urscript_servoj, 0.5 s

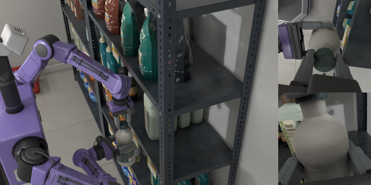R joints 72 41 65 133 -71 110 70, 465 -65 143, 99 17 -1, 17 -99 0, 73. L joints 149 -14 40 83 11 -77 156, 457 -66 242, 0 0 -100, 100 -3 0, 37. Torso joints 791. Camera 148 -1165 1213, 27 77 -58, 93 -36 -5
servoj([1.2502, 0.7190, 1.1422, 2.3189, -1.2437, 1.9132, 1.2279]) # right
rq_move(56) # right
servoj([2.6045, -0.2450, 0.7032, 1.4419, 0.1886, -1.3487, 2.7246]) # left
rq_move(154) # left
set_torso([0.791])

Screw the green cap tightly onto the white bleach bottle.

servoj([1.2499, 0.7194, 1.1432, 2.3217, -1.2479, 1.9165, 1.2240]) # right
rq_move(68) # right
servoj([2.5930, -0.2561, 0.6943, 1.4612, 0.1738, -1.3033, 2.7103]) # left
rq_move(175) # left
